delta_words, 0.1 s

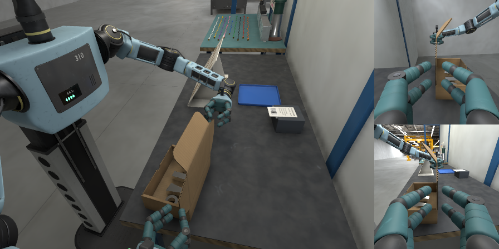R -57 467 250, 34 7 94, 94 -1 -34, 17, tips 19 -17 131, 19 17 131, -19 17 131, -19 -17 131. L 75 467 616, -34 7 -94, -94 0 34, 17, tips 19 17 131, 19 -17 131, -19 -17 131, -19 17 131. Base. Camera 1435, -4 62 79, 100 6 0

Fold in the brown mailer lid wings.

R right 2 away 5 tipaway 0 open 1t500500500i500499500m500499500r500500500 L left 1 near 5 open 1t500500500i500500500m500500500r500500500 B500500500
